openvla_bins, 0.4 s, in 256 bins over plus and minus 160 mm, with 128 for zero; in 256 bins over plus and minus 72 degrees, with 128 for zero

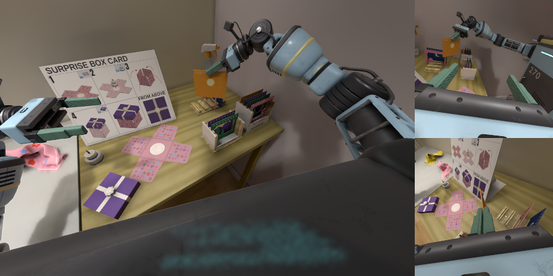R 8 -266 555, -80 28 53, 16 -76 63, 2. L -292 -58 337, 96 -15 22, 26 69 -67, 110. Base. Camera 516, 0 -65 -76

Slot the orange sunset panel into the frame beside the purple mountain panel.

148 165 96 128 98 93 0 128 128 128 128 128 128 255 128 128 128
